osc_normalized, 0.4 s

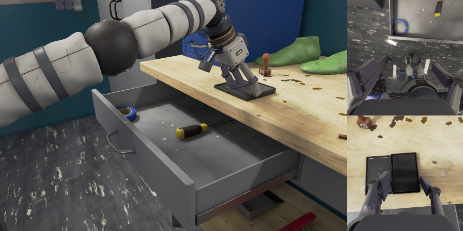R 699 -231 908, 49 -7 -87, -15 -99 -1, 72. L 383 135 1110, 0 0 -100, 0 -100 0, 120. Camera 154 -715 1152, 50 76 -41, 83 -56 -5

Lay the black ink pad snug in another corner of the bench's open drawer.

[-0.024, 0.000, 0.072, 0.000, 0.000, 0.000, -0.05, 0.000, 0.000, 0.000, 0.000, 0.000, 0.000, -1.00]
